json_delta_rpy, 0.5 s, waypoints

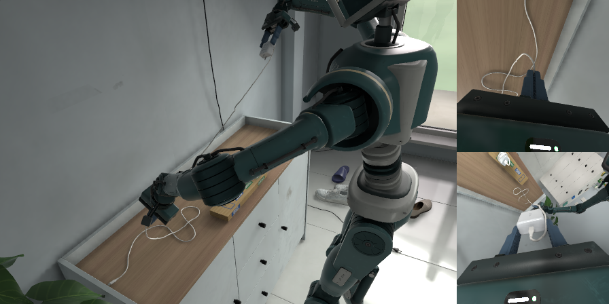R 475 -273 529, -1 78 -62, -88 29 38, 51. L 562 394 134, 56 -2 -83, 83 1 56, 2. Base. Camera -104 895 809, 49 -71 -50, -84 -53 -8

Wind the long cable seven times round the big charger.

{"right": {"position": {"x": 0.0, "y": -3.6, "z": 2.6}, "grip": 0.11}, "left": {"position": {"x": 0.1, "y": 0.3, "z": 0.1}, "grip": 0.00}}
